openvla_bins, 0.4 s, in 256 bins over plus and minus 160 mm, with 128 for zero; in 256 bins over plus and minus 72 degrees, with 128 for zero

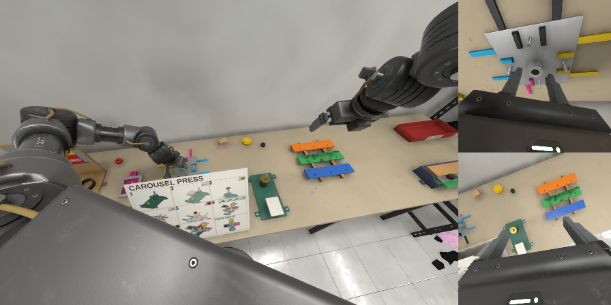R 323 -82 477, 6 20 98, 100 -7 -5, 110. L -257 69 810, 8 32 94, -97 -18 14, 50. Base. Head 20 52. Camera 728, 0 -62 -78

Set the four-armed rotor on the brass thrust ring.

128 128 128 128 128 128 255 127 138 141 128 128 128 116 128 128 128 128 128
